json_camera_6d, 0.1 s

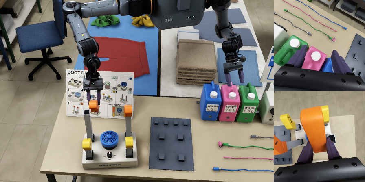R -216 56 1624, 0 93 36, -100 2 -5, 37. L 562 -48 1820, 20 97 13, -95 23 -23, 70. Base. Camera 2383, 0 -72 -69
{"right": {"position": [-0.216, 0.056, 1.624], "rotation": [0.055, 0.363, -0.930, -0.998, 0.024, -0.050], "gripper": 0.037}, "left": {"position": [0.562, -0.048, 1.820], "rotation": [0.252, 0.072, -0.965, -0.947, 0.225, -0.231], "gripper": 0.070}, "base": [0.000, 0.000, 0.000]}

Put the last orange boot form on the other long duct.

{"right": {"position": [-0.222, 0.057, 1.624], "rotation": [0.056, 0.362, -0.930, -0.998, 0.025, -0.051], "gripper": 0.027}, "left": {"position": [0.562, -0.048, 1.820], "rotation": [0.253, 0.072, -0.965, -0.947, 0.225, -0.231], "gripper": 0.070}, "base": [0.000, 0.000, 0.000]}
